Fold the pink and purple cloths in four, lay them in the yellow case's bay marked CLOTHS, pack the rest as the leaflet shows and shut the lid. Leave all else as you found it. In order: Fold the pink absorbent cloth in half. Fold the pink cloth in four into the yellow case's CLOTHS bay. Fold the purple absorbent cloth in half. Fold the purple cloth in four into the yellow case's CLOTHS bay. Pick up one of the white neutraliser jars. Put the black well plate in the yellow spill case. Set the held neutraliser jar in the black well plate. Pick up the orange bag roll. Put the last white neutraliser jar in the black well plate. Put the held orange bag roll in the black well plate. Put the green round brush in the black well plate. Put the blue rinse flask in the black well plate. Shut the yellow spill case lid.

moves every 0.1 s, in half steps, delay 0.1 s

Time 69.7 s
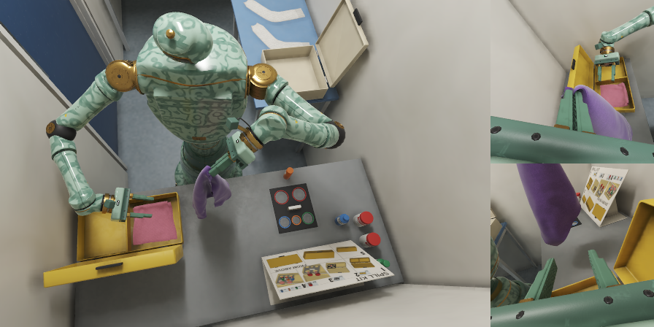C568 R436760308593538501501500400051e352739371 L491687317426545451485561578002e588705359

hold
hold
hold
hold
hold
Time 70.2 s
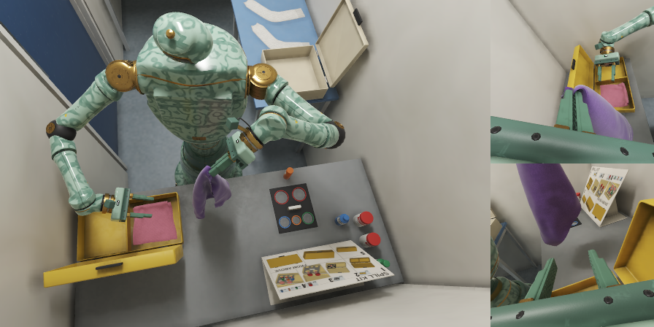C568 R436760308593538501501500400051e352739371 L491687317426545451485561578002e588705359

hold
L500500502496504497500
L500500502491508494500
L500500502486512491500
L501500504480516486500
L501500506475522483500
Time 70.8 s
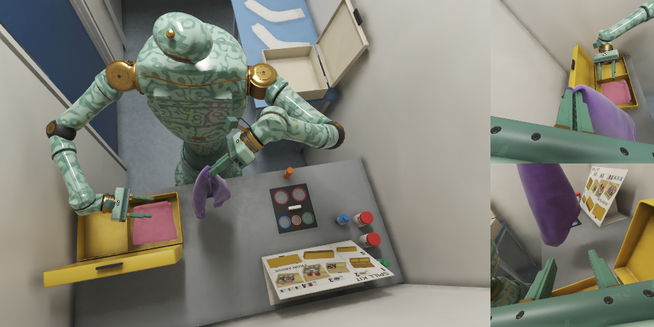C568 R436760308593538501501500400051e352739371 L491688317425545451490565575002e588706359

L501500506469528479500
L503500507464532476500
L503500507460532478500
L500502508458534477500
L500502508456538475500
